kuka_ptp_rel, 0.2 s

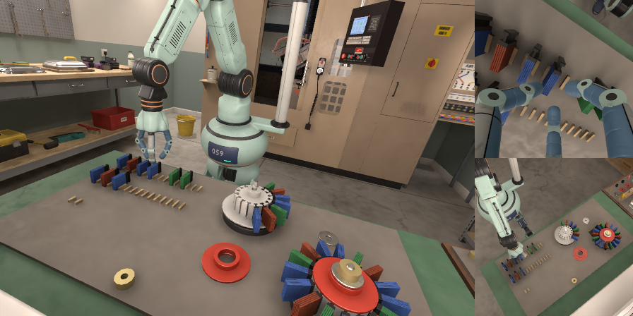R joints 13 21 116 4 34 -106, 401 -94 884, 0 1 -100, 1 100 1, 32, tips 0 -24 146, 21 12 146, -21 12 147. Torso joints 253. Base. Camera 971 350 1208, -88 -26 -40, -33 94 11

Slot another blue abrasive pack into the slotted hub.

PTP_REL {A1 0.18, A2 0.09, A3 -0.20, A4 0.23, A5 0.29, A6 -0.49}
GRIP(31.8)
